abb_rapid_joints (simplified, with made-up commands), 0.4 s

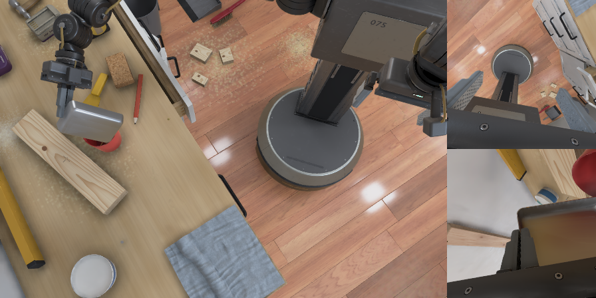R joints 96 98 -104 77 -11 29 31, 514 -744 220, 94 16 -28, -32 59 -74, 2. L joints 164 -7 -123 87 -40 75 -162, 385 -33 454, 0 0 -100, 0 -100 0, 110. Torso joints 755. Camera 723 -247 1059, -27 -9 -96, -30 95 0
T_ROB_R: MoveAbsJ [95.6,98.4,-103.6,77.3,-10.5,29.5,31.1], v10, fine, tool0;
T_ROB_R: g_MoveTo 2.0;
T_ROB_L: MoveAbsJ [164.0,-7.1,-122.9,87.1,-39.7,74.9,-161.9], v10, fine, tool0;
T_ROB_L: g_MoveTo 110.0;
Set_torso [755.4];

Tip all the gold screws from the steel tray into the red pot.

T_ROB_R: MoveAbsJ [96.6,99.1,-110.1,76.4,-0.1,32.0,36.7], v80, fine, tool0;
T_ROB_R: g_MoveTo 0.0;
T_ROB_L: MoveAbsJ [164.0,-7.1,-122.9,87.2,-39.7,74.9,-161.9], v10, fine, tool0;
